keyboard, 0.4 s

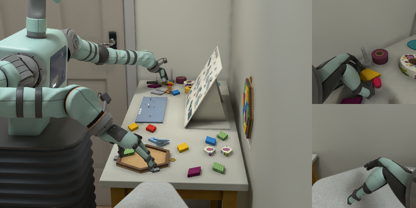R -58 501 1003, 25 91 33, 80 0 -60, 81, tips 13 -10 103, 18 89 104, 3 90 105. L 47 690 2271, 48 88 -4, -9 0 -100, 28, tips 13 -11 91, 13 -67 92, 5 -36 62. Base. Camera 705, -1 34 94, 100 2 0

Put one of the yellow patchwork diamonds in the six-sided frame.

L> f8
